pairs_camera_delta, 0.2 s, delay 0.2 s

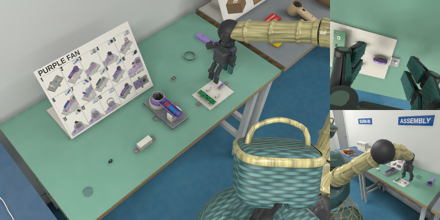R 237 -154 1526, -2 61 79, 76 -51 41, 74. Base. Camera 1189, 0 -61 -79

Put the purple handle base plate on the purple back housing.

position x=-2 y=+10 z=+9 rotation rx=+0.1 ry=-0.4 rz=-0.6 grip=-21 | base forward=+0 left=+0 turn_left=+0.0
